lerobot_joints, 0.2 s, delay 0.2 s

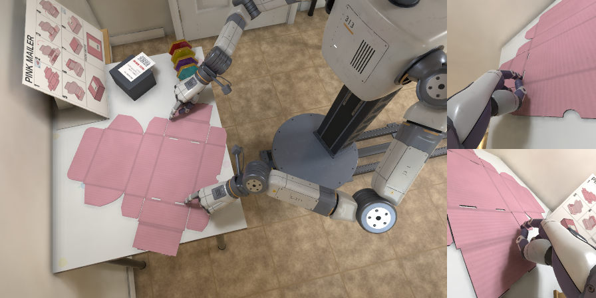R joints 23 46 -38 113 13 -62 49, 575 -237 805, 26 0 -97, 97 1 26, 0, tips 32 78 94, 29 110 121, 6 40 64, -10 38 59, -22 37 55. L joints 46 29 -56 90 21 -57 42, 665 103 805, 22 -5 -97, -95 22 -23, 0, tips 33 -78 95, 29 -110 121, 5 -40 64, -10 -37 59, -22 -38 54. Torso joints 646. Camera 717 344 1761, -18 -36 -92, -87 49 -2
{"right_j1.pos": 23.2, "right_j2.pos": 45.8, "right_j3.pos": -38.2, "right_j4.pos": 113.1, "right_j5.pos": 13.1, "right_j6.pos": -61.8, "right_j7.pos": 49.3, "right_grip.pos": 0, "right_thumb_x.pos": 32.4, "right_thumb_y.pos": 77.8, "right_thumb_z.pos": 94.1, "right_index_x.pos": 28.8, "right_index_y.pos": 109.7, "right_index_z.pos": 121.1, "right_middle_x.pos": 5.7, "right_middle_y.pos": 40.1, "right_middle_z.pos": 64.2, "right_ring_x.pos": -10.2, "right_ring_y.pos": 37.9, "right_ring_z.pos": 58.8, "right_little_x.pos": -22.2, "right_little_y.pos": 37.4, "right_little_z.pos": 54.7, "left_j1.pos": 46.3, "left_j2.pos": 28.9, "left_j3.pos": -56.5, "left_j4.pos": 90.2, "left_j5.pos": 20.9, "left_j6.pos": -56.7, "left_j7.pos": 42.5, "left_grip.pos": 0, "left_thumb_x.pos": 32.7, "left_thumb_y.pos": -78.3, "left_thumb_z.pos": 94.8, "left_index_x.pos": 28.8, "left_index_y.pos": -110.2, "left_index_z.pos": 121.5, "left_middle_x.pos": 5.5, "left_middle_y.pos": -40.4, "left_middle_z.pos": 64.2, "left_ring_x.pos": -9.7, "left_ring_y.pos": -37.5, "left_ring_z.pos": 58.6, "left_little_x.pos": -22.1, "left_little_y.pos": -37.6, "left_little_z.pos": 54.5, "t1.pos": 646.1}

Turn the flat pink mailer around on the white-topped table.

{"right_j1.pos": 23.8, "right_j2.pos": 44.1, "right_j3.pos": -39.5, "right_j4.pos": 109.2, "right_j5.pos": 14.1, "right_j6.pos": -61.7, "right_j7.pos": 48.0, "right_grip.pos": 0, "right_thumb_x.pos": 32.8, "right_thumb_y.pos": 78.0, "right_thumb_z.pos": 94.2, "right_index_x.pos": 28.7, "right_index_y.pos": 109.8, "right_index_z.pos": 121.0, "right_middle_x.pos": 5.6, "right_middle_y.pos": 39.7, "right_middle_z.pos": 64.8, "right_ring_x.pos": -10.3, "right_ring_y.pos": 38.0, "right_ring_z.pos": 59.2, "right_little_x.pos": -21.9, "right_little_y.pos": 37.4, "right_little_z.pos": 54.8, "left_j1.pos": 46.1, "left_j2.pos": 27.4, "left_j3.pos": -57.4, "left_j4.pos": 86.3, "left_j5.pos": 21.6, "left_j6.pos": -55.4, "left_j7.pos": 41.1, "left_grip.pos": 0, "left_thumb_x.pos": 33.3, "left_thumb_y.pos": -77.7, "left_thumb_z.pos": 94.9, "left_index_x.pos": 28.8, "left_index_y.pos": -110.1, "left_index_z.pos": 121.5, "left_middle_x.pos": 5.5, "left_middle_y.pos": -40.4, "left_middle_z.pos": 64.1, "left_ring_x.pos": -9.8, "left_ring_y.pos": -37.5, "left_ring_z.pos": 58.5, "left_little_x.pos": -21.7, "left_little_y.pos": -37.4, "left_little_z.pos": 54.4, "t1.pos": 645.7}
